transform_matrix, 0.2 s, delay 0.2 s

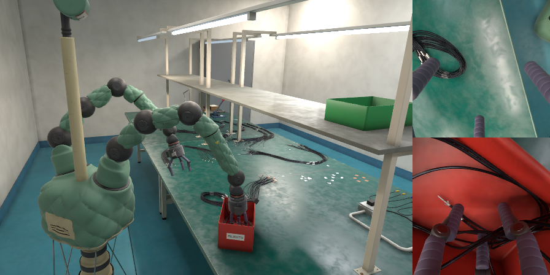R 196 -704 46, 1 -11 -99, -18 -98 10, 48. L 374 -313 177, -5 -35 -94, -79 59 -18, 102. Camera -936 -1028 807, 88 39 -28, 41 -91 2
right matrix: 0.984 -0.180 0.009 0.196 -0.178 -0.978 -0.107 -0.704 0.028 0.103 -0.994 0.046; gripper: 0.048
left matrix: -0.615 -0.787 -0.050 0.374 -0.728 0.591 -0.347 -0.313 0.302 -0.177 -0.937 0.177; gripper: 0.102

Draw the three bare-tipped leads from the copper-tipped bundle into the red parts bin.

right matrix: 0.984 -0.180 0.010 0.195 -0.178 -0.978 -0.108 -0.700 0.029 0.104 -0.994 0.090
